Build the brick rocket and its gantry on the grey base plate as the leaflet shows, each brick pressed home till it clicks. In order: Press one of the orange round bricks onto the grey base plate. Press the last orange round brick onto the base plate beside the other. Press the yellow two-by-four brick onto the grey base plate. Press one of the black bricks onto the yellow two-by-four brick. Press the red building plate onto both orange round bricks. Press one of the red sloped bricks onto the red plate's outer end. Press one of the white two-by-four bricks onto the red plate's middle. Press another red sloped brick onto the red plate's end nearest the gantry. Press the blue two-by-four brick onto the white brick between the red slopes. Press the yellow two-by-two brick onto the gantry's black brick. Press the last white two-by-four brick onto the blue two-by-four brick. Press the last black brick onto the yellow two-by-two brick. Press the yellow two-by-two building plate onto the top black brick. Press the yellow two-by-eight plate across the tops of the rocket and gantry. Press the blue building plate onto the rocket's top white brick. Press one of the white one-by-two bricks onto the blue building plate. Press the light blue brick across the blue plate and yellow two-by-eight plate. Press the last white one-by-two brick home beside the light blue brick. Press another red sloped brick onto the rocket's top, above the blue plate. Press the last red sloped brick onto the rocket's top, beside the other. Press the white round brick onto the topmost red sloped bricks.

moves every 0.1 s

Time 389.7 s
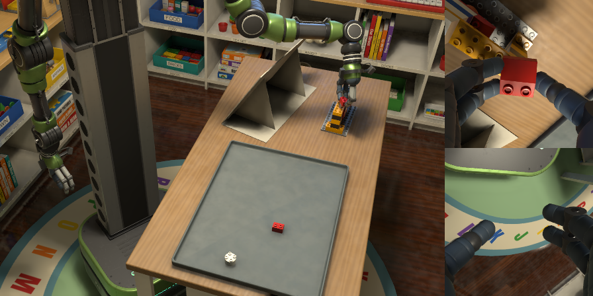C540 R361839591529592474569461438045t500468645i512530647m488530647e363696589 L612764630499600502523502403025t500521644i512479646m488478646e525692635

L520494547501455500500
L517495548501454499500
L514496548501454499500
L511497547501455499500
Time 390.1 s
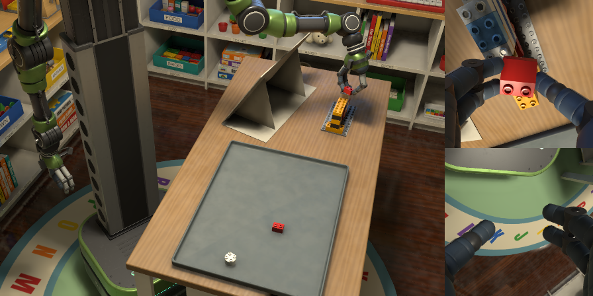C540 R361839591529592474569461438045t500468645i512530647m488530647e363696589 L618762645497600502568503426025t500521644i512479646m488478646e525691639

L507498543501460499500
L503500537500465499500
L500506528500474499500
L499511518501483500500
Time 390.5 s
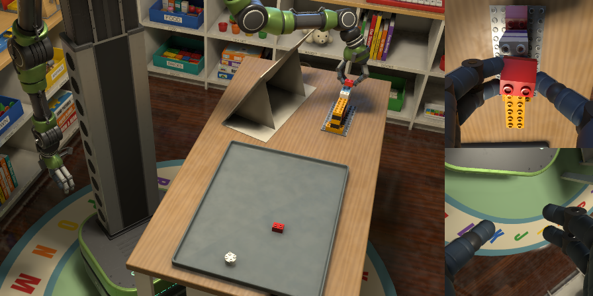C540 R361839591529592474569461439045t500468645i512530647m488530647e363696589 L620763657497600501590503456025t500521644i512479646m488478646e524691642

L498511510501491500500
hold
hold
hold
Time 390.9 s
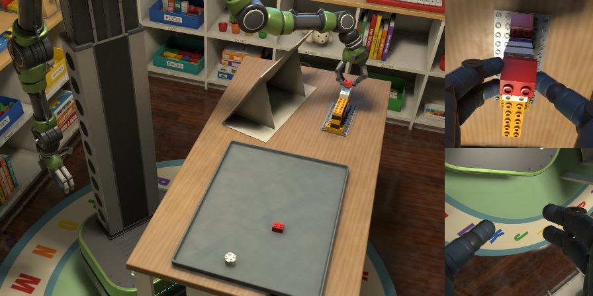C540 R361839591529592474569461438045t500468645i512530647m488530647e363696589 L620765658497600501592503461025t500521644i512479646m488478646e524691642

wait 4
L499500499
hold
Lt500475489
L499500500
hold
hold
L499502500500499501500
L499503500500498501500
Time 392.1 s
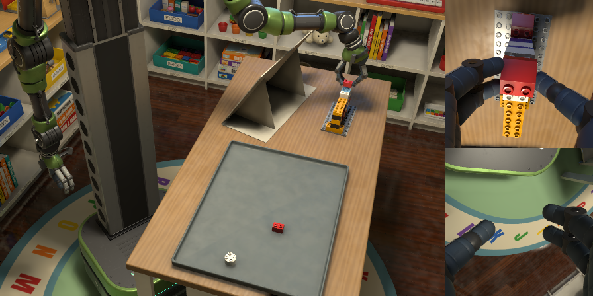C540 R361839591529592474569461438045t500468645i512530647m488530647e363696589 L620765658496600501592504461025t500521644i512479646m488478646e524691642

L499505500
L499505500
L499505500
L499506500
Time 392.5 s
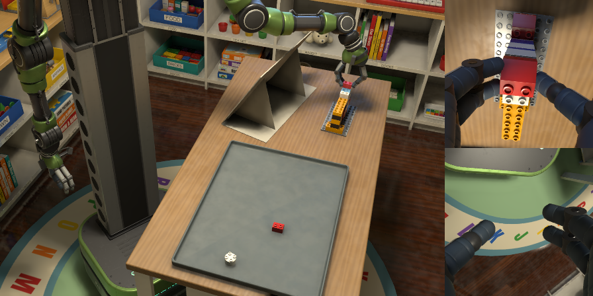C540 R361839591529592474569461438045t500468645i512530647m488530647e363696589 L620767659496600501593504463025t500521644i512479646m488478646e524691642

L499508499
L499510499
L499512499
L499514500
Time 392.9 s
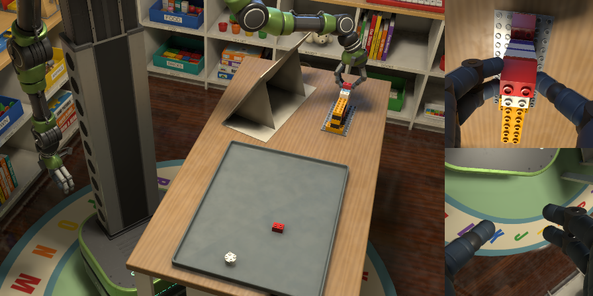C540 R360839591529592474569461438045t500468645i512530647m488530647e363696589 L620768659497600501593504463025t500521644i512479646m488478646e525691642

L499513500
hold
Lt500473487i500523491
hold
hold
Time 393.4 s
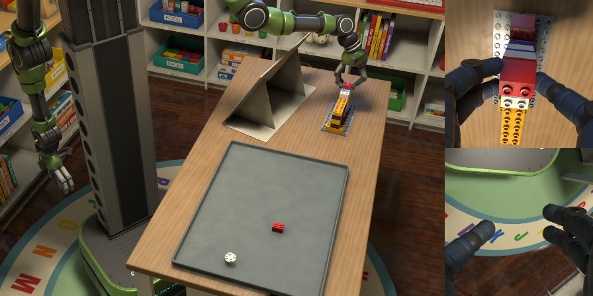C540 R360839591529592474569461438045t500468645i512530647m488530647e363696589 L620768658497600501593503463025t500520644i512478646m488478646e526690642

L498506499
L498501499t500480491i500518494m500518494
L498500500t500493498i500506499m500506499
Lt500501500i500499500m500499500
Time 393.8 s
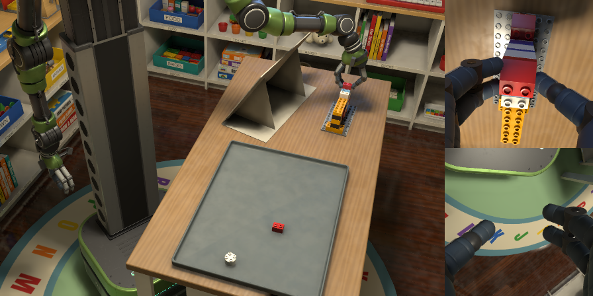C540 R361839591529592474569461438045t500468645i512530647m488530647e363696589 L620768658496600501593504463026t500521644i512478646m488478646e525691642

Lt500501500i500498500m500498500
Lt500502500i500497500m500497500
L499500499t500503500i500496500m500496500
Li500497500m500497500
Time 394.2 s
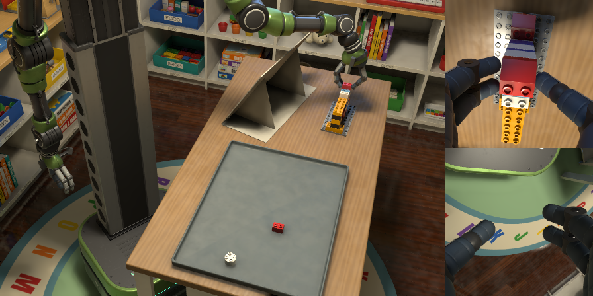C540 R361839591529592474569461438045t500468645i512530647m488530647e363696589 L619768659496600501593504463032t500524644i512474646m488474646e525691642

hold
L500498500t500505501i500497500m500497500
L500488500t500506501i500497500m500497500
L499476498500501500500i500497500m500497500
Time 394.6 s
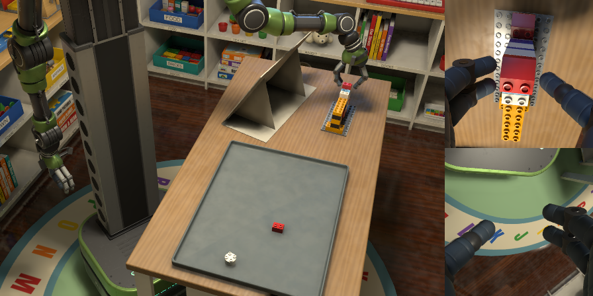C540 R361839591529592474569461439045t500468645i512530647m488530647e363696589 L620766659496600501593504463042t500530645i512471646m488470646e525691642

L496471492500506499500
L492472483499512499500t500502500
L487475471499521499500
L483477461499528499500
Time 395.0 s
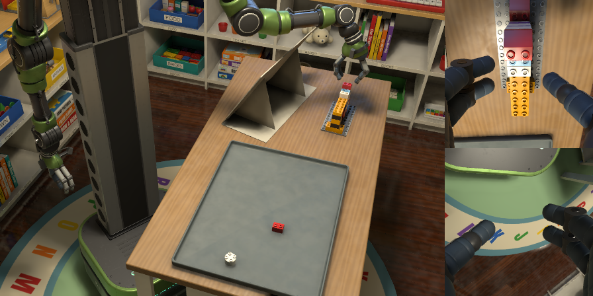C540 R361839591529592474569461439045t500468645i512530647m488530647e363696589 L617757653498600501586503449045t500532645i512469646m488469646e521693640

L480479455499533499500
L480480453499535498500
L481483457498532498500
L484486465498526499500
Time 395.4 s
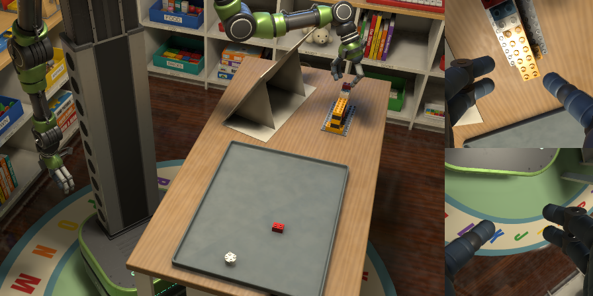C540 R361839591529592474569461438045t500468645i512530647m488530647e363696589 L611750639500600501562501422046t500532645i512469646m488469646e515696637

L490491477499517500500
hold
hold
hold
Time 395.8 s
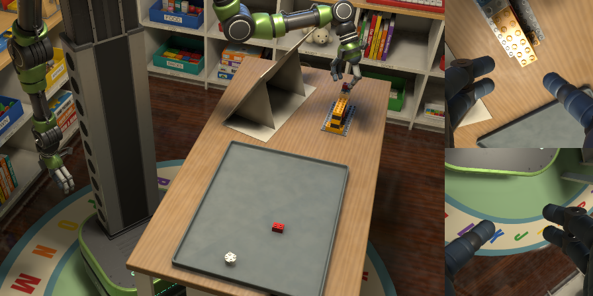C540 R361839591529592474569461438045t500468645i512530647m488530647e363696589 L609748634500600500553500415046t500532645i512469646m488469646e514697635

hold
B500500499
B500500491
B500500476
B500500460
